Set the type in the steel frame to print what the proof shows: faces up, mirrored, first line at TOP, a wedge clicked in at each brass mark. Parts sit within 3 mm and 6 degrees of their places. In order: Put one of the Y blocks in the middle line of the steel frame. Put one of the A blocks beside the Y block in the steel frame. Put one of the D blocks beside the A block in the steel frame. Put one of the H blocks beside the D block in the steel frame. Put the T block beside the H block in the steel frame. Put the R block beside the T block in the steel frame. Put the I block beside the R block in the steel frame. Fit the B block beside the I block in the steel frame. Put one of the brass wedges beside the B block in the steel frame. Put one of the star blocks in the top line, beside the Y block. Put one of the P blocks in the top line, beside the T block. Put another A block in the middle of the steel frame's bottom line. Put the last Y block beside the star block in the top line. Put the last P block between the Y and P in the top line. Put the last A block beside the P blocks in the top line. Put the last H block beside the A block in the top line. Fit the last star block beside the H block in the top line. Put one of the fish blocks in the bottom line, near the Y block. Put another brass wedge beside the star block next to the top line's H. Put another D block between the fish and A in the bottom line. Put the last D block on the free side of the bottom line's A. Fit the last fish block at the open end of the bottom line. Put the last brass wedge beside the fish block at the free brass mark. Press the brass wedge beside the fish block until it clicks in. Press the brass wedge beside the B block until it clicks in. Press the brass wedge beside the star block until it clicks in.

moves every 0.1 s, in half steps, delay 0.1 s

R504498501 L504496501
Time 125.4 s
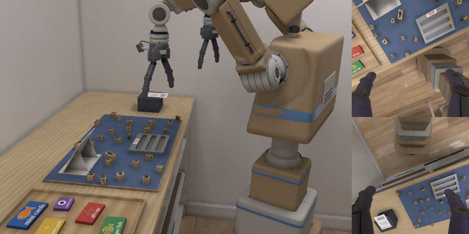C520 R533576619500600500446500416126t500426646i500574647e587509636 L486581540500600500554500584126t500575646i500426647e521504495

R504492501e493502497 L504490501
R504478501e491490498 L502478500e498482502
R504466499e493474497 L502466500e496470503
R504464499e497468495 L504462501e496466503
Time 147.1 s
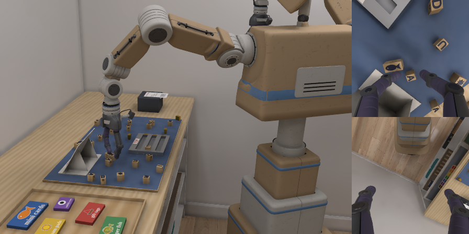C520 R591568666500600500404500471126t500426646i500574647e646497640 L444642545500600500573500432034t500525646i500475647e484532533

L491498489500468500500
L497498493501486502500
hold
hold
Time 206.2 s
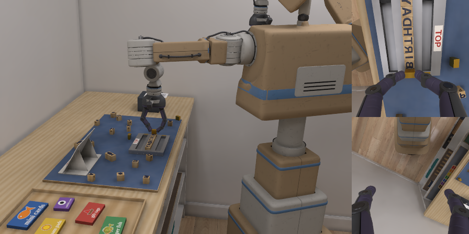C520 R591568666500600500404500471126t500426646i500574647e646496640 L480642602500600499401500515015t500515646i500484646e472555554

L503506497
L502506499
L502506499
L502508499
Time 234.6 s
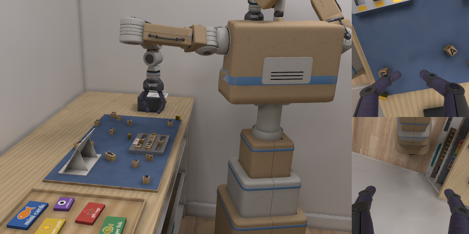C520 R593568706500600500401500488126t500426646i500574647e643496671 L477636644500600500405500531034t500526646i500475646e460544599

hold
hold
hold
hold
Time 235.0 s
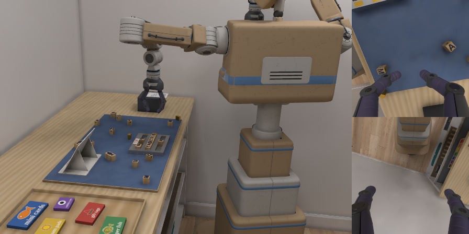C520 R594568706500600500401500489126t500426646i500574647e643497671 L477635645500600500405500531034t500526646i500475646e460544600

hold
hold
hold
hold
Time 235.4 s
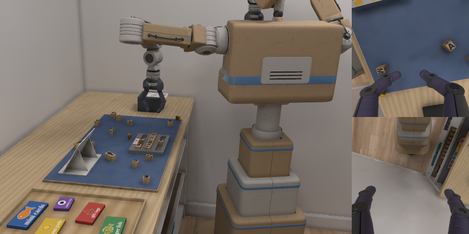C520 R594568707500600500401500489126t500426646i500574647e643497671 L477635645500600500405500531034t500526646i500475646e460544600

hold
L492496488500496500500
L480496475500488500500
L463498453500480500500
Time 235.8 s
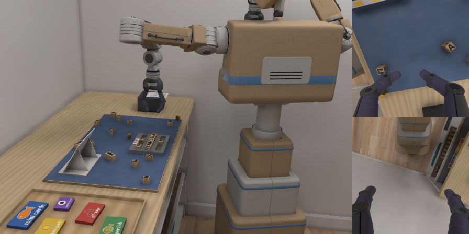C520 R594568707500600500401500489126t500426646i500574647e643497671 L475635643500600500404500529034t500526646i500475646e461542597

L444498434500470500500
L431496419500462500500
L419496408501458502500e542474437
L414498404501456502500e537484445
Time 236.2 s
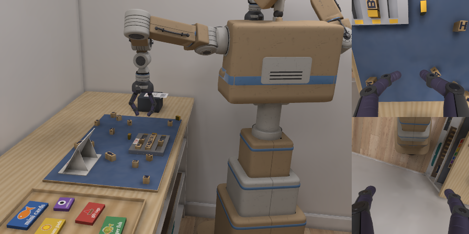C520 R594568706500600500401500489126t500426646i500574647e643497671 L462636628500600500400500504034t500526646i500475646e470534582

L417504404500456500500e525494463
L416510403498456501500e514504478
L418514406499456503500
L417514404499456503500
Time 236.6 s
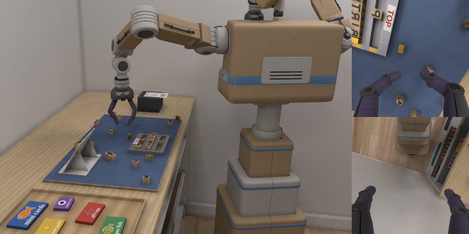C520 R594568706500600500401500489126t500426646i500574647e643497671 L443638607501600500404501471034t500526646i500475646e474534576

L418514406498456501500
L424512414498460501500
L438508431499468503500
L456502450499476503500
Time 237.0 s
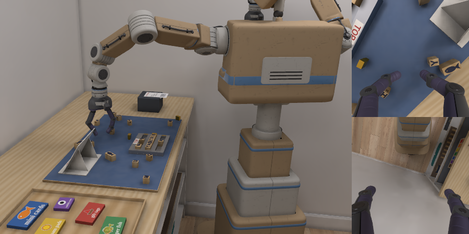C520 R594568706500600500401500489126t500426646i500574647e643497671 L425641587501600501418501443034t500526646i500475646e470540579

L475498471498486501500
L489496488498492501500
L498498497
L503498501
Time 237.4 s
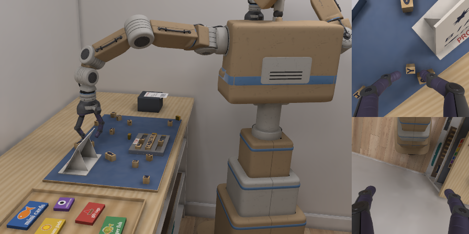C520 R594568707500600500401500489126t500426646i500574647e643497671 L419642582501600500424501435034t500526646i500475646e468542581

hold
L504498499t500495500i500504500
L504512499498500501500
L503526501i500504500
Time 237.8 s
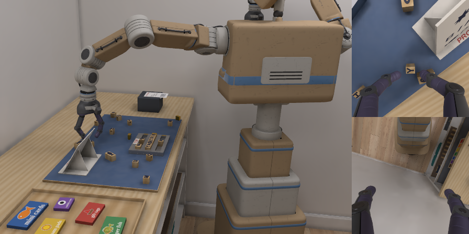C520 R594568706500600500401500489126t500426646i500574647e643497671 L420642582500600500424500435031t500524646i500476646e468543581

L502522499t500495500i500504500
L502512499i500504500
L503502498t500496500i500504500
Lt500495500i500504500
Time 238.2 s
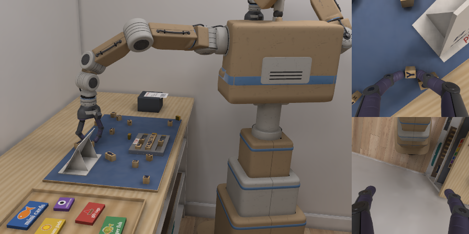C520 R594568707500600500401500489126t500426646i500574647e643497671 L419647582500600499424500435020t500518646i500481646e467545582

Li500504500
Lt500499500i500502500
L503488498t500497498i500507497
L504476499t500494497i500512495
